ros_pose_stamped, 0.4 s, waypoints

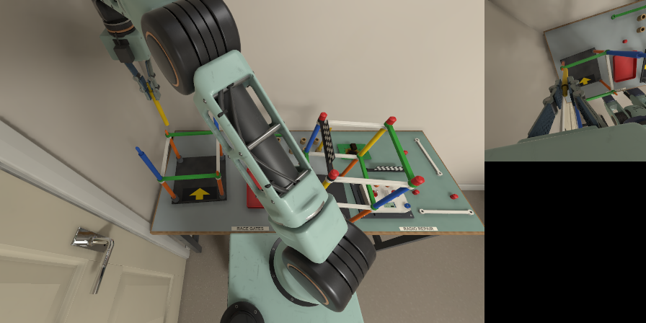R 510 421 400, 0 0 -100, -1 -100 0, 14. Base. Head 0 57. Camera -11 136 807, 54 0 -84, 0 -100 0
pose: {position: {x: 0.5097, y: 0.4213, z: 0.4001}, orientation: {x: 1.000, y: -0.003, z: 0.001, w: 0.002}}
gripper: {position: 0.0144}
base: {forward: 0.0000, left: 0.0000, turn_left: 0.000}
head: {pan: -0.002, tilt: 1.002}

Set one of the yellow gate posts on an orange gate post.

pose: {position: {x: 0.5055, y: 0.4338, z: 0.3801}, orientation: {x: 1.000, y: -0.002, z: 0.001, w: -0.001}}
gripper: {position: 0.0076}
head: {pan: -0.003, tilt: 1.000}
